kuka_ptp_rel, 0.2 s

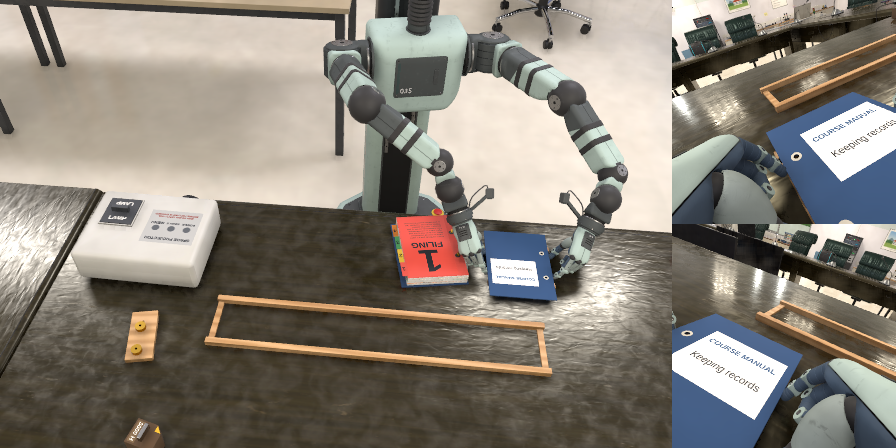R joints 103 -1 53 73 30 17 11, 628 83 17, 11 51 -85, 98 -21 0, 36, tips 11 6 104, 12 73 105, 5 37 62, -8 34 55. L joints 100 23 -1 43 -47 -26 8, 664 248 19, -11 -52 -85, -98 21 -1, 36, tips 11 -6 104, 12 -73 105, 5 -37 62, -8 -34 55. Torso joints 593. Base. Camera 1607 -397 1170, -70 8 -71, 11 99 0

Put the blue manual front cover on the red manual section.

R: PTP_REL {A1 -0.30, A2 -1.25, A3 0.18, A4 -1.47, A5 0.37, A6 -0.24, A7 0.23}
R: GRIP(36.0)
L: PTP_REL {A1 0.79, A2 -0.71, A3 -0.58, A4 1.53, A5 0.05, A6 0.81, A7 -0.23}
